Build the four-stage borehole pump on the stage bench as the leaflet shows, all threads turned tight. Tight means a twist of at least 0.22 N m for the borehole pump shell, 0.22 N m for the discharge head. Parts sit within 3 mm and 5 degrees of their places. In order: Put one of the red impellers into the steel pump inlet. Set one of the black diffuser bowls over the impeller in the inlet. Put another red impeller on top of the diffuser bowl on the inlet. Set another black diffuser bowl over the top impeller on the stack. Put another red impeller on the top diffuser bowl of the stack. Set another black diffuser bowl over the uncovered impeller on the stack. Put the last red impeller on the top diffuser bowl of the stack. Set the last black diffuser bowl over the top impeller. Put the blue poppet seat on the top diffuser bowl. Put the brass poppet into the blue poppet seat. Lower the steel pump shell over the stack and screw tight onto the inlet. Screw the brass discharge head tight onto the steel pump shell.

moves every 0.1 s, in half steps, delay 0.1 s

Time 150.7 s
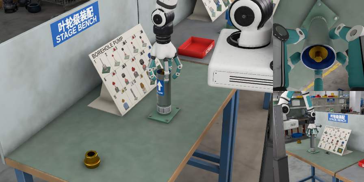C529 R520693616500600500569500428070t500457646i540487647m526535647r475535647l459486646e552536595

hold
hold
R503500500t500501500i498500500m499499500r501498500l501501500
R503502500t500504500i495501500m497496500r503496500l504502500
Rr503496500
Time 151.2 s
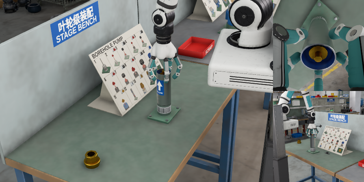C529 R520693616499600500569501428069t500458646i540487647m525534647r475534647l459487646e553536595

R500500500t500504500i495502500m497496500r503496500l504501500
Rt500504500i495502500m497496500r503496500l504501500
Rt500504500i495502500m497496500r503496500l504501500
Rt500504501i500500499m499500500r503496500l504501501
Rt500499500i501500499r500500499l504501500
R503500500t500503499i493502498m496495498r504495498l504501499
